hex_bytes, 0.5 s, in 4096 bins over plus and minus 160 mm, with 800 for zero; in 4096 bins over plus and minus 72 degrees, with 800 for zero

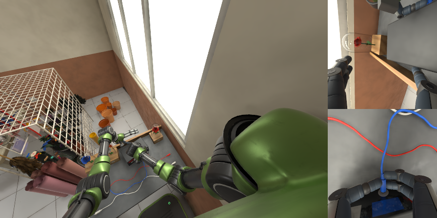R -185 935 326, -15 98 -14, -69 -21 -69, 3, tips 0 -9 123, 12 10 130, -12 12 131. L -256 821 464, 74 55 39, -46 83 -31, 126, tips 0 75 145, 12 -74 146, -12 -74 146. Base. Camera 1761, 0 72 70, 100 0 0

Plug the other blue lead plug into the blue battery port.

7887F77F6800800800FFF80080080080080080080080080085A8238307FE8037FE000800800800800800800800800800800800800
